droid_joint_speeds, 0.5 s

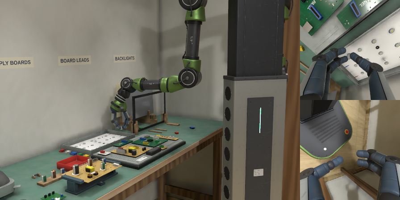R joints 31 -11 31 0 -30 -98, 127 -146 602, 13 66 -74, 39 65 65, 28, tips 0 -23 129, 12 22 131, -12 22 131. L joints 59 -3 92 -21 -60 -137, 271 577 872, 5 -8 -100, -9 99 -9, 6, tips 0 8 145, 12 -18 147, -12 -11 146. Torso joints 781. Base. Camera -1396 683 1267, 98 -16 -15, -16 -99 -2

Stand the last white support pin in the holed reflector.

[0.01, 0.00, 0.00, 0.00, 0.00, -0.01, 0.78, 0.000, 0.000, 0.000, 0.000, 0.000, 0.000, 0.000, 0.000, 0.000, 0.17, 0.37, -0.67, -0.04, 0.28, 0.07, 1.00, 0.000, 0.000, 0.000, 0.000, 0.000, 0.000, 0.000, 0.000, 0.000, 0.000, 0.000, 0.000, 0.000]
